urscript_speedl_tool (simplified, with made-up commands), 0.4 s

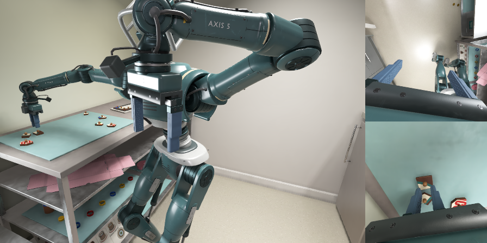R -800 411 1083, 0 100 0, 87 0 -50, 22. L -52 157 378, 0 100 0, -65 0 76, 110. Base. Camera 1335, 1 32 95, 100 -3 0

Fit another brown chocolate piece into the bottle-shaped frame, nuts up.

right: speedl(in_tool([0.000, 0.000, 0.000, 0.00, 0.00, 0.00]), a=5)
right: rq_move(204)
left: speedl(in_tool([0.000, 0.000, 0.000, 0.00, 0.00, 0.00]), a=5)
left: rq_move(0)
set_base([-0.003, -0.002, -0.001])
